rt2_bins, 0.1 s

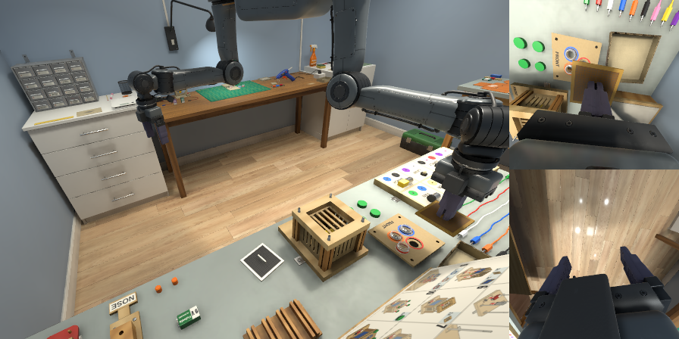R 392 -313 173, 0 0 -100, 0 -100 0, 94. L 208 607 160, 0 0 -100, 35 94 0, 3. Base. Camera 790 559 565, -62 -57 -54, -65 76 -5

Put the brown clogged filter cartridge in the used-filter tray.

0 128 128 128 128 128 128 0 128 128 128 128 128 128 255 124 135 128
